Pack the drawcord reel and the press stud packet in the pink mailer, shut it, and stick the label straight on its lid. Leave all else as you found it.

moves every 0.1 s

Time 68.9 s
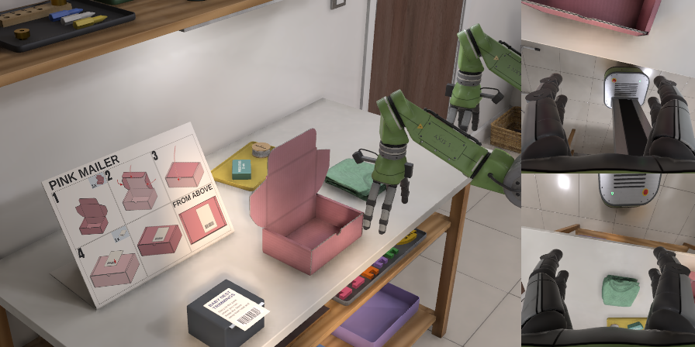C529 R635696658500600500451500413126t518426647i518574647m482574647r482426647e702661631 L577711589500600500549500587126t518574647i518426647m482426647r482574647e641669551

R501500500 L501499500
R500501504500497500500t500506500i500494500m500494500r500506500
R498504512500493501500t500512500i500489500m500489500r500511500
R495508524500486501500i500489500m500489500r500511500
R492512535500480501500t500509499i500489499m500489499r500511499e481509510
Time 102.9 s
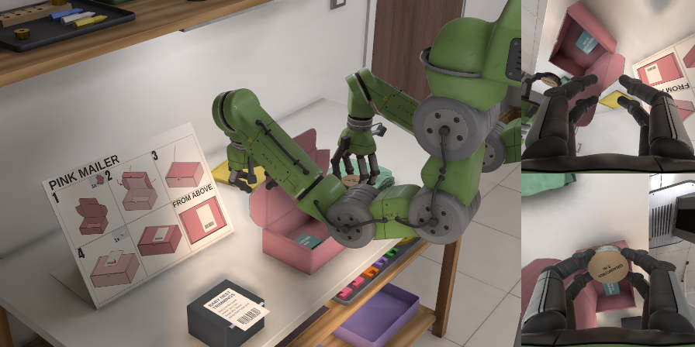C529 R561711622496600497563500422035t519475646i518526646m482527646r482474646e629668587 L502688585517588545401516505030t518523647i518477647m482477647r482523647e550671521

R487499472499490502500i502477492m502476492r502524492 L495502506499531509500
R488501473499490501500i502477492m502476492r502524492 L494504506499531509500
R489499477498491501500i502477492m502476492r502524492 L494504506499531509500
R491499481498493502500i502477492m502476492r502524492 L495505505499530509500
R494499486499495502500i502477492m502476492r502524492 L496504504499524508500
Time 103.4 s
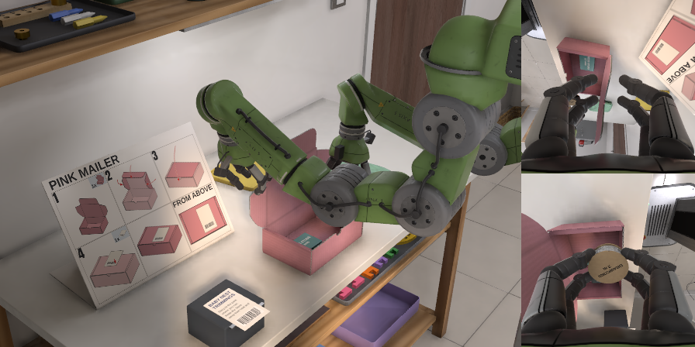C529 R555712610495600494574500433035t519475646i518526646m482527646r482474646e628669585 L499691587524592532417503556030t518523647i518477647m482477647r482523647e544664527

R496499489499496501500i502477492m502476492r502524492 L498503502499517506500
Ri502477492m502476492r502524492 L499501501500509503500
Ri502477492m502476492r502524492 L501500500
Ri502477492m502476492r502524492
Ri502477492m502476492r502524492e500496500 Le503485498
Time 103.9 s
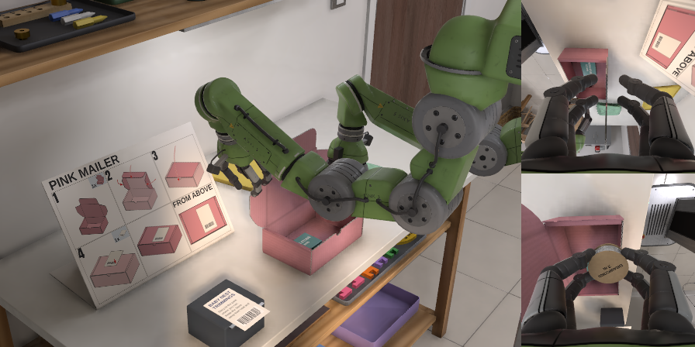C529 R554712608494600493576500435035t519475646i518526646m482527646r482474646e627669584 L499692588524593529424500565030t518523647i518477647m482477647r482523647e542662529

Ri502477492m502476492r502524492 L501499499
Ri502477492m502476492r502524492
Ri502477492m502476492r502524492
Ri502477492m502476492r502524492
Ri502477492m502476492r502524492
Ri502477492m502476492r502524492 L502499499
Ri502477492m502476492r502524492
Ri502477492m502476492r502524492
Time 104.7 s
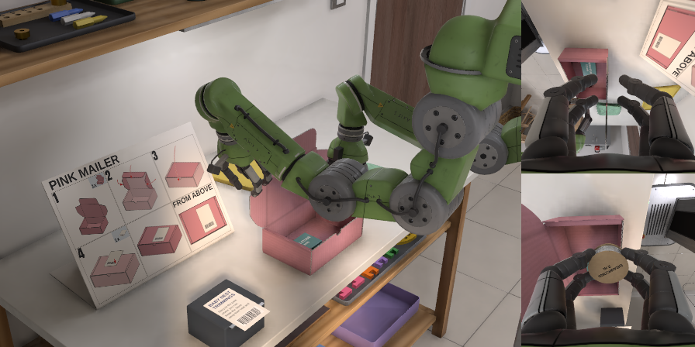C529 R554712608494600493576500435035t519475646i518526646m482527646r482474646e627668584 L499692588524593529424500565030t518523647i518477647m482477647r482523647e543662529

Ri502477492m502476492r502524492
Ri502477492m502476492r502524492
R499503502i502477492m502476492r502524492
R494509505i502477492m502476492r502524492
R488518509i502477492m502476492r502524492
R483526512i502477492m502476492r502524492
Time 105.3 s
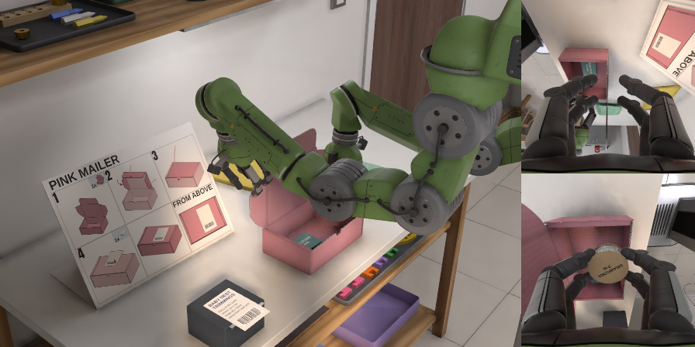C529 R551717611495600493576499435035t519475646i518526646m482527646r482474646e625669586 L499692588524593529424500565030t518523647i518477647m482477647r482523647e543662529

R484533512501499501500i502477492m502476492r502524492
R490536508i502477492m502476492r502524492
R495535504i502477492m502476492r502524492
R498530502i502477492m502476492r502524492
R500525501i502477492m502476492r502524492
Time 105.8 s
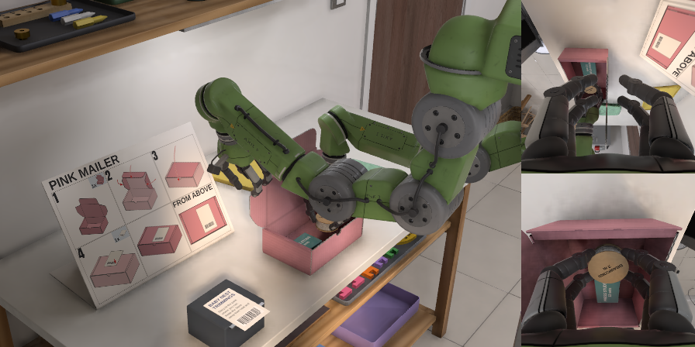C529 R546734614495600493577500436035t519475646i518526646m482527646r482474646e620675588 L499692588524593529424500565030t518523647i518477647m482477647r482523647e543662529

R500520501i502477492m502476492r502524492
R500514501i502477492m502476492r502524492
Ri502477492m502476492r502524492
Ri502477492m502476492r502524492
Ri502477492m502476492r502524492
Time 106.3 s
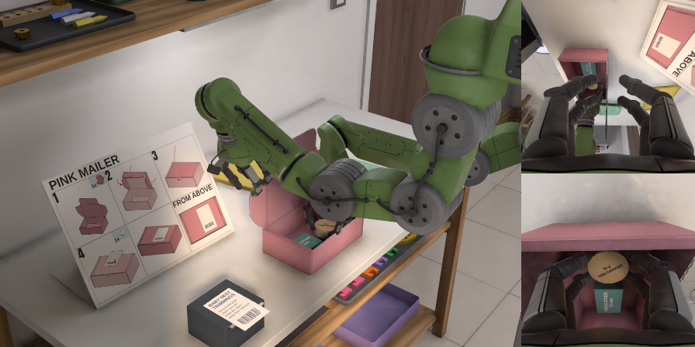C529 R546739614494600494576500436035t519475646i518526646m482527646r482474646e621677588 L499692588524593529424500565030t518523647i518477647m482477647r482523647e543662529

Ri502477492m502476492r502524492
Rt499508498i501488497m501487497r501512497
Rt500499500i500499500m500499500r500501500
Ri500501500m500501500r500499500
Rt500499500i500502500m500501500r500499500
Rt500499500i500502500m500502500r500499500
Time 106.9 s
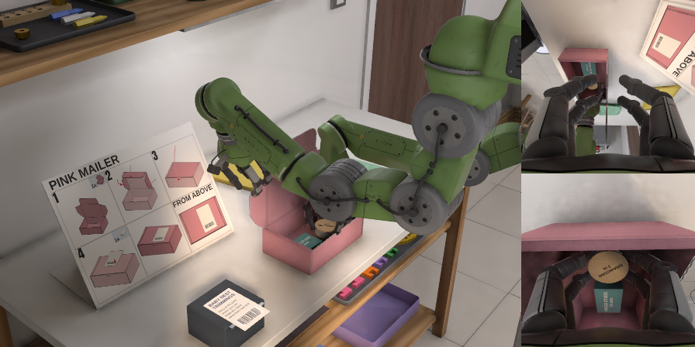C529 R546739614494600494576500436039t519473646i518528646m482529647r482471646e621677588 L499692588524593529424500565030t518523647i518477647m482477647r482523647e543662529

Rt500498500i500502500m500502500r500498500
Rt500492500i500507500m500507500r500493500
Ri500507500m500507500r500493500
Ri500505500m500504500r500495500
Rr500499500
hold
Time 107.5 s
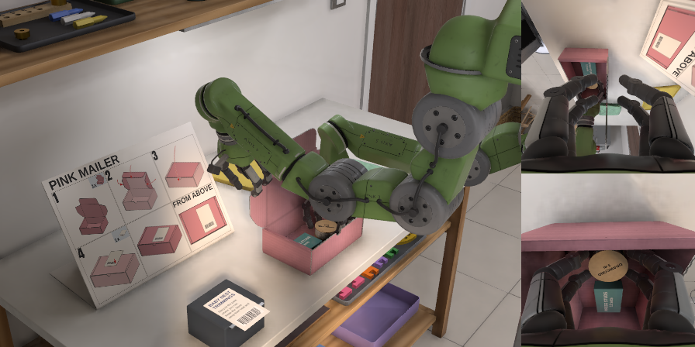C529 R546739614494600494576500436054t519465646i518535646m482535647r482465646e621677588 L499692588524593529424500565030t518523647i518477647m482477647r482523647e543662529

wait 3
R502495499
R502486499
R503475498
R505465496
R507463495
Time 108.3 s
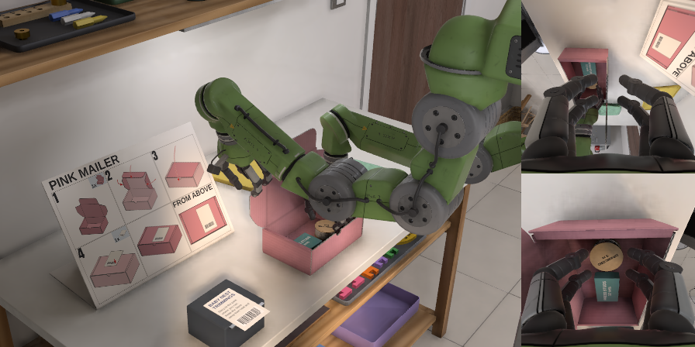C529 R547730614494600494576501436054t519465646i518535646m482535647r482465646e622675587 L499692588524593529424500565030t518523647i518477647m482477647r482523647e543662529

R506469495
R505481496
R502491498
hold
R501499500
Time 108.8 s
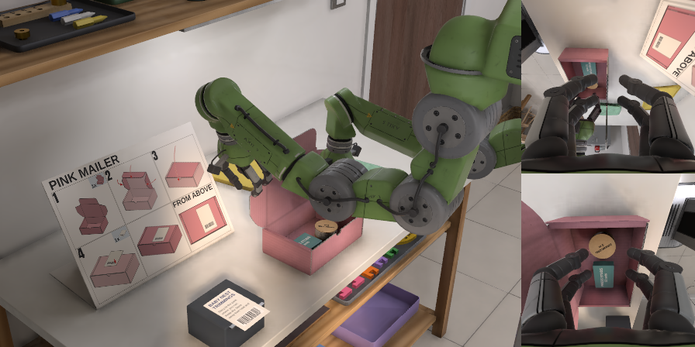C529 R548721612494600494576501436054t519465646i518535646m482535647r482465646e622672587 L499692588524593529424500565030t518523647i518477647m482477647r482523647e543662529

hold
R505496501501499500500t500505500i500495500m500494500r500505500
R511490504503497501500t500511500i500489500m500489500r500511500
R519480510505494503500t500511500i500489500m500488500r500511500 L502498499
R526470517507491505500t500504500i500493499m500493499r500507499e511498497 Le501494499
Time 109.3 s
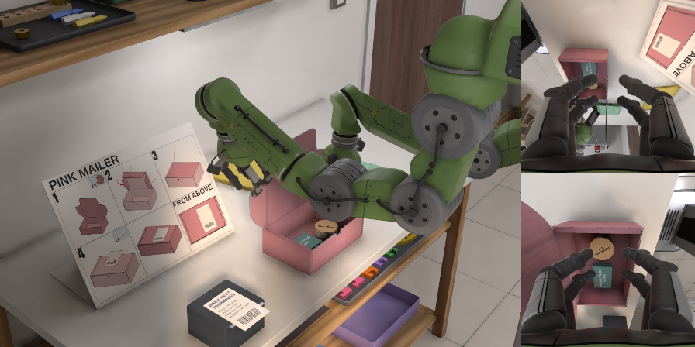C529 R552717614492600497579504439037t519474646i518527646m482527647r482473647e626671586 L499692588524593529424500565030t518523647i518477647m482477647r482523647e543662529

R526464526506491505500t500501500i500499500m500499500r500501500 L502499499
R521463535503493505500t500501500i500498500m500498500r500502500 L502499499
R513465542499495504500t500509498i500489497m500488497r500511497
R504466547495498504500t500501500i500499500m500498500r500501500 L501499499
R491470545489501504500t500503499i500495499m500495499r500505499 L501500499
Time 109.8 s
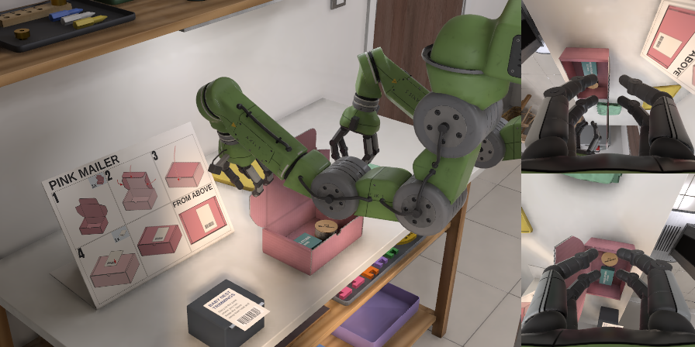C529 R560699632483599498584513448023t519480645i518519645m482518645r482482645e628665591 L499691587524593529424500565030t518523647i518477647m482477647r482523647e543660528

R478476539483505504500t500497502i500504502m500505502r500495502
R473483529481508503500t500499501r500497501
R475490517482508503500 L501499499
R482495506488506502500m500502500
R492498500494504502500 L502498498
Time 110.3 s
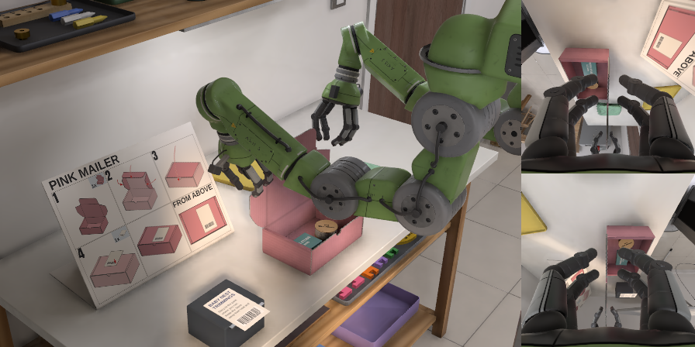C529 R548692645477593472578500437029t519477647i518522647m482522647r482477646e615656610 L499692587524593529424500565030t518523647i518477647m482477647r482523647e544661528

R499499497499502501500
hold
hold
R499504499t500505500i500495500m500495500r500505500 L502504501t500495500i500506500m500506500r500494500
R498508498 L503508502
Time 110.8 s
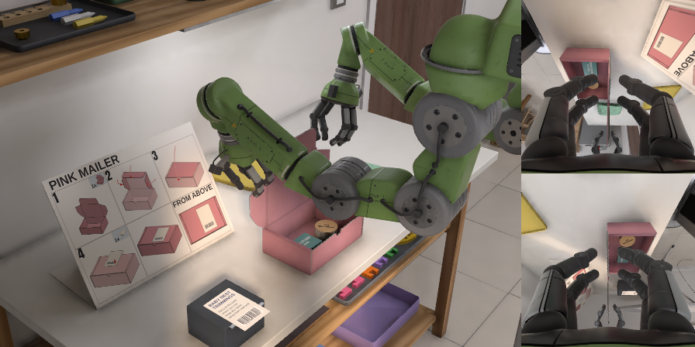C529 R548692645476593471577500436028t519478647i518522647m482522646r482478646e614656610 L500692587524593529424500565028t518522647i518478647m482478647r482522647e544661528

R498512496t500505500i500495500 L504512503t500495500
R498513494t500505500i500495500m500495500r500505500 L504513504t500495500i500506500m500506500r500494500
R497514493t500505500i500495500m500495500r500505500 L505514504t500495500i500506500m500506500r500494500
R497514494t500505500i500495500m500495500 L505513504t500495500i500506500m500506500r500494500
R498513496t500505500i500495500m500495500r500505500 L504512503t500495500i500506500m500506500r500494500
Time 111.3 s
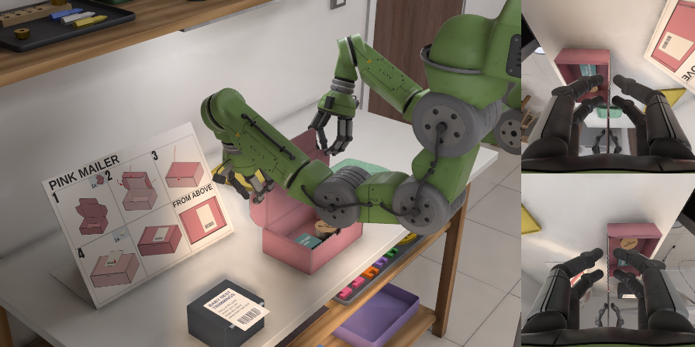C529 R546699642476593471577500436012t519487647i518514647m482515647r482485646e614661608 L501699590524593529424500565010t518513647i518487647m482487647r482513647e545666528

R498510496t500505500i500495500m500495500r500505500 L503510502t500495500i500506500m500506500r500494500
Rt500505500i500495500m500495500r500505500e502494497 Lt500495500i500506500m500506500r500494500e505489498
Rt500505500i500495500m500495500r500505500e501491498 L502501500t500495500i500506500m500506500r500494500e503487498
R502499499t500505500i500494500m500495500r500505500e500493500 Li500502499m500502499r500498499e502493499
R502499499500501500500t500501500i500499500m500495500r500505500e500499500 L502499499500499501500t500496498i500506497m500506497r500493497
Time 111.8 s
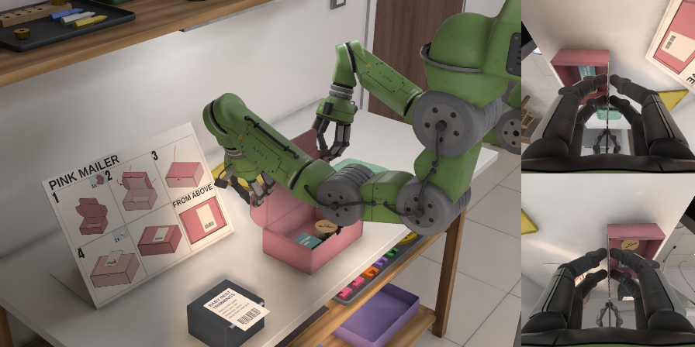C529 R545702641476593471577500436000t519493647i518509647m482509647r482492647e615660607 L502701590524593529424500565000t518508647i518492648m482492648r482508648e547664528

R502500498500505500500t500503499i500496498m500497499r500502499e503505498 L502500498500495500500t500493496i500512494m500511494r500488494
R503500497500510501500t500506497i500491496m500492496r500507497e507508494 L504500497500490500500t500491495i500515493m500515493r500485493
R505500495500516501500t500510495i500486493m500487493r500511494 L506499496500485500500m500514493
R507500493501520501500t500511495i500486493m500486493r500512494 L508499495501481501500
R507499492501521501500 L509499495501478501500i500513494r500487494
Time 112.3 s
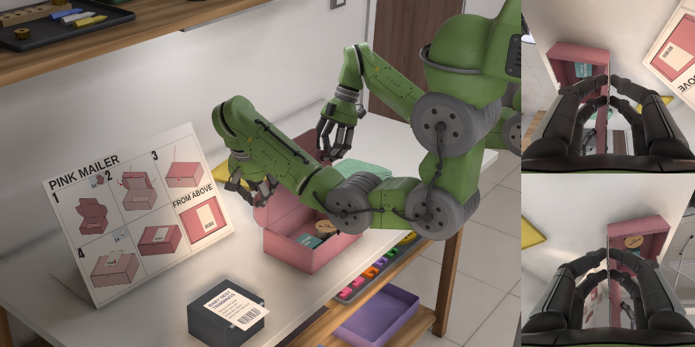C529 R547702640470593477562501422000t519493647i518507646m482508647r482493646e619665603 L504702589517593533413499549000t518508647i518494647m482493647r482507647e552668524

R506499492500522501500t500510495i500487494 L509499495501478500500i500512494
R504499492500522501500 L508499497501478500500
R503500492500522500500 L508500498501478500500
R503500491499522501500 L509500498501478500500
R503500491499522501500 L510500499501478500500
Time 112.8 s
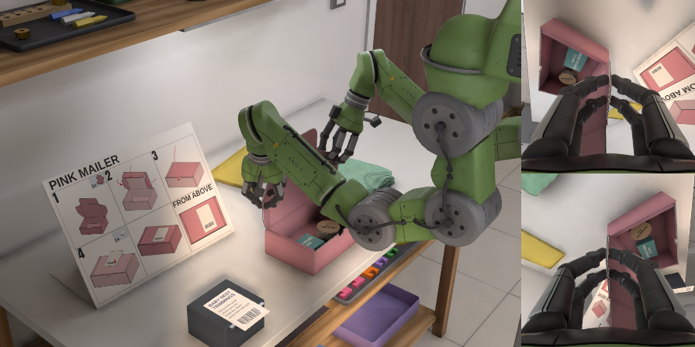C529 R549702637463592491528502404000t519493647i518507646m482508647r482494646e626672595 L507702588503592538401498511000t518508647i518494646m482492647r482507647e561672518

R503500490500522501500 L510500499501478500500
R502500490500522501500 L510500500501478500500
R501500490500522501500 L509500501501478500500
R500500491499522502500 L509500502501478500500
R499500491499522502500 L509500502502478500500
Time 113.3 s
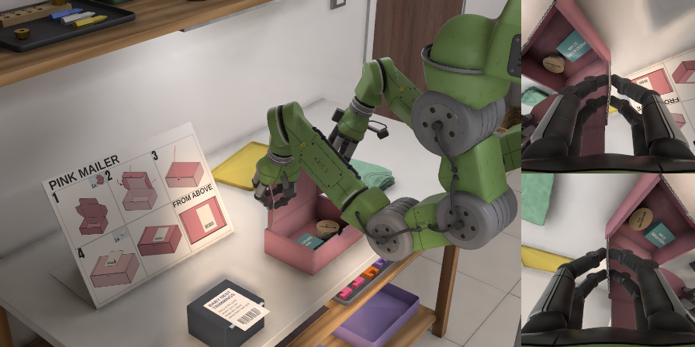C529 R549702633461592506489502401000t519493647i518507646m482508646r482493646e631676588 L511702588487592537404498472000t518508647i518494646m482493647r482507647e570675515

R499500491500522501500 L509500503502478500500
R498500491500522501500 L509500503502479500500
R498500491500522502500 L509500503501479500500
R497500491499522502500 L508500504501478500500
R497500492499522501500 L508500505501479500500
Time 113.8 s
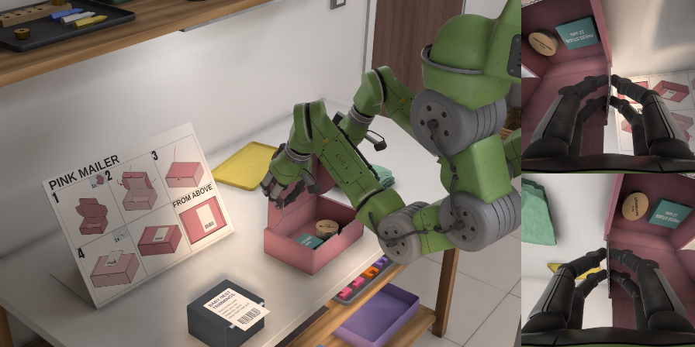C529 R548702629464591521452501412000t519493647i518507646m482507646r482493646e633679584 L514702589473591532422498438000t518508647i518494646m482493646r482507647e574675513

R497500494499518501500 L506500504502483499500
R498500495500513501500 L505500503501487499500
R499500497500507501500i500488495m500488494 L503500502501493500500
R500499498500503500500 Li500510495
L502499500
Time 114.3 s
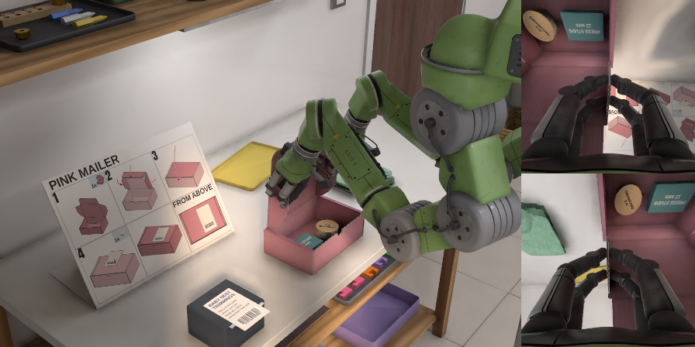C529 R548702628468591528435500424000t519493647i518507646m482507646r482493646e631679583 L516702590468591528435500424000t518508647i518494646m482493646r482507647e575675514

R500499499 L501499500500500500500
hold
hold
R503501498502498502500 L504500499502498502500
R506502497504496504500 L507502497504495504500
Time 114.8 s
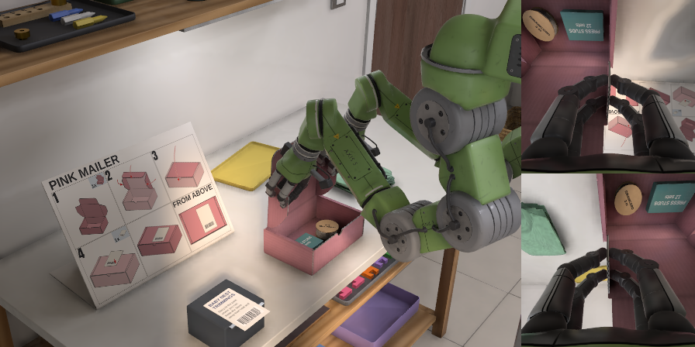C529 R548702628467590528436500423000t519493647i518507647m482507646r482493646e632679583 L516702590467590528436500423000t518508646i518494646m482493646r482507647e576675513

R509505493507497508500 L510505494507494507500
R511507490509500511500 L513507492510495510500
R512509489510502513500 L514509490511497512500
R512510489511501514500 L513510490512498514500
R511512490512500514500 L512512490512499514500
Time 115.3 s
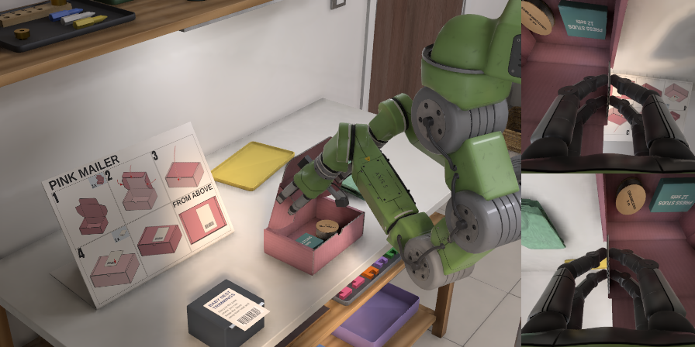C529 R552706624452578541436501423000t519493647i518507646m482507646r482493646e650685576 L521705587450577538442502419000t518508646i518494646m482493646r482507647e585681498

R511513490512500514500 L511513490512500514500
R511513491512500514500 L510514490511501515500
R510514492512499514500 L510514491511502515500
R509515493512497513500 L509515491510503515500
R509515494513497513500 L507515491509504515500
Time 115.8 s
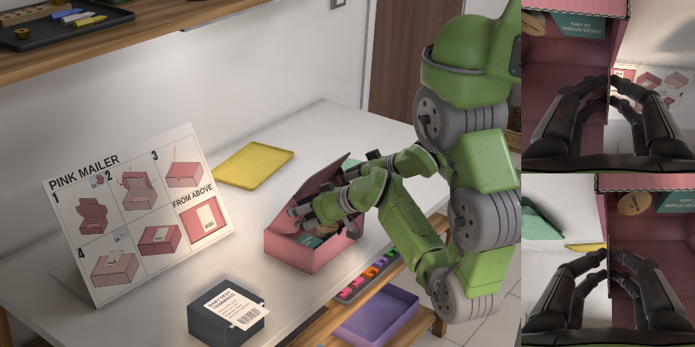C529 R557712620436555554437502422000t519493647i518507646m482507646r482493646e672686572 L526711583434554552439503420000t518508646i518494646m482493646r482507647e591683478

R509515495513497512500 L506515492508505516500
R507515495512497511500 L505515493507505515500
R505514496510498509500 L504513494506504513500
R504511497508498507500 L503510496505503509500
R502506498504499504500 L502506497
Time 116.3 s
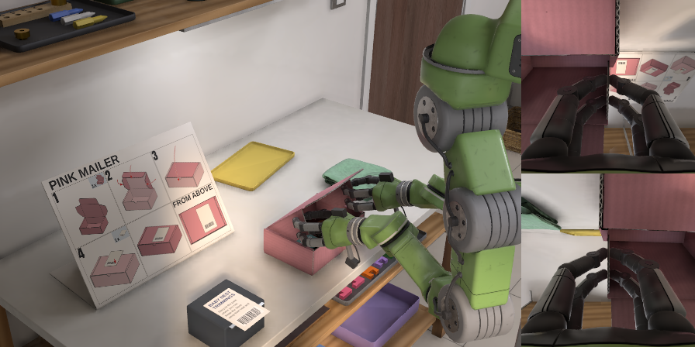C529 R560717618426532559440506421000t519494646i518508647m482507646r482493646e682685573 L528717580428532562434497425000t518507646i518493646m482493646r482507647e592684468

R501503500502500502500 L501503499501500502500
L500501499500500501500
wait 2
Lt500494497i500510496m500510496r500490495
Lt500498499i500503499m500504499r500496499
Lt500501500i500499500m500499500r500501500
L500500500t500501500i500499500m500499500r500501500
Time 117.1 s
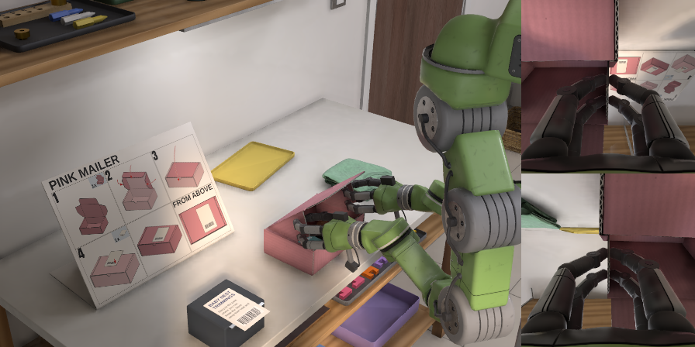C529 R560718618425530559439506421000t519494646i518508647m482507646r482493646e682686573 L528718580428531563434497425001t518508646i518491647m482491647r482508647e592684468

Lt500502500i500499500m500498500r500502500
Lt500503500i500498500m500498500r500502500
Lt500506500i500494499m500494499r500507499
Lt500511500i500489499m500489499r500512499
Lt500516501i500485500m500485500r500516500
Lt500512500
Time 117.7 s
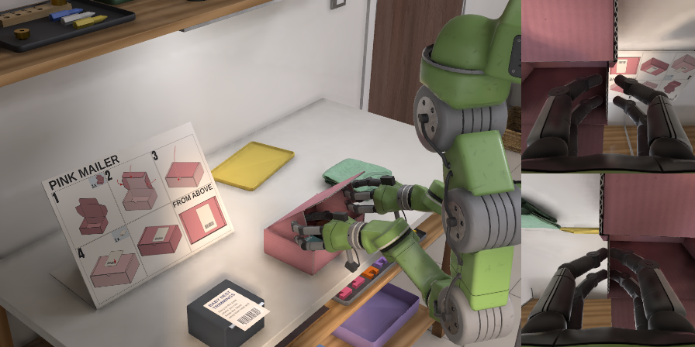C529 R560718618425530559439506421000t519494646i518508647m482507646r482493646e682686573 L528718580428531562434497425022t518519646i518481646m482482646r482519646e592684468

Lm500492500
hold
L500499499t500501500
L503498495
L507496489
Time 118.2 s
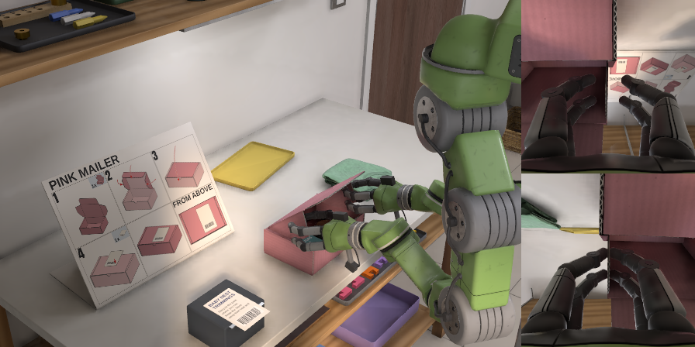C529 R560718618425530559439506421000t519494646i518508647m482507646r482493646e682686573 L528717579428531562434497425036t518526646i518474647m482474646r482526647e592683467

L513493480
L517489472499500501500
L513481469493503506500
L508475471486506512500e501482469
R500500500e501502500 L511469481479509519500e488490475
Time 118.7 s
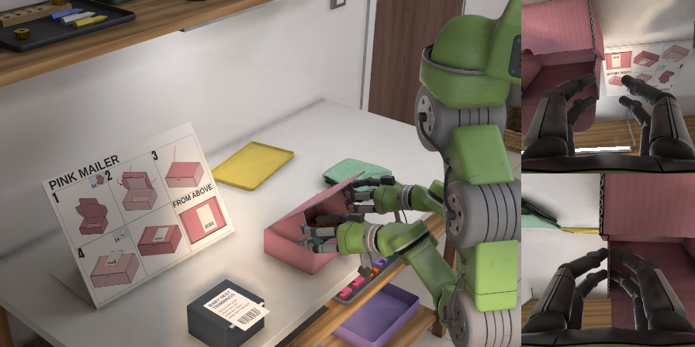C529 R560718618425530559439506421000t519494646i518508647m482507646r482493646e682686573 L535710566428531562431484429036t518526646i518474647m482474646r482526647e591675453

Ri500486494e500498500 L518467494474511523500e466498486
L525466508472512524500e449504505
L529469517472511525500e449511524
L530470524473511525500
L528471530473510526500
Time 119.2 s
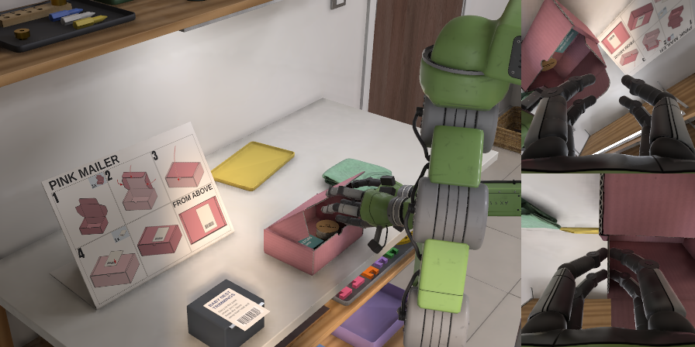C529 R560718618425530559439506421000t519494646i518508647m482507646r482493646e682685573 L547693569428531562439430464036t518526646i518474647m482474646r482526647e571678456

L522472536472510526500
L515473540472510525500
L504476541474509523500
L497482538478508521500
L493496527486506514500
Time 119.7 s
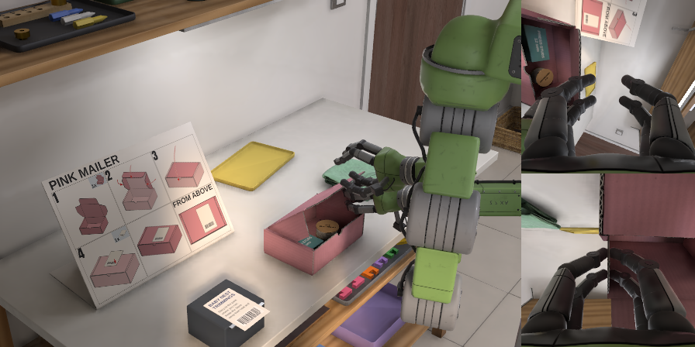C529 R560718618425530559439506421000t519494646i518508647m482507646r482493646e682685573 L552681589425528560473404511036t518526646i518474647m482474646r482526647e578686480

L494509514494503507500
L499516502499501503500
L505517495501501502500
L509518492503501503500
L510517492504500504500
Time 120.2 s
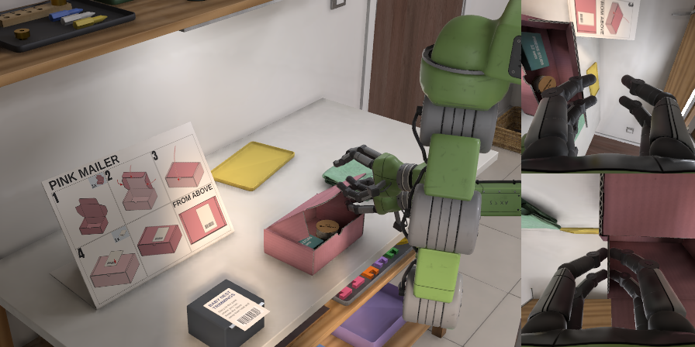C529 R560718618425531559439506421000t519494646i518508647m482507646r482493646e682685573 L553687591425524562482403516035t518526646i518475647m482475646r482526647e577687480

L510517492504500504500i500498500
L508516493504500504500m500497501
L504511496i500495501m500495502
L501506499i500493501m500494502
L500503500500500500500m500492502
